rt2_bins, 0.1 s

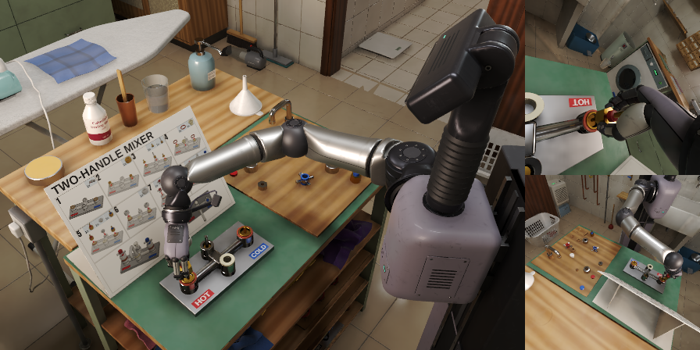R 544 -50 94, 0 -1 -100, -4 100 -1, 23, tips 12 21 104, 19 57 105, 5 56 105, -8 36 47. Base. Camera 302 625 1000, 7 -74 -67, -100 -9 -1

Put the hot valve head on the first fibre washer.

0 127 128 128 128 128 128 228 128 128 128 128 128 128 128 128 128 128 128 128 128 128 128
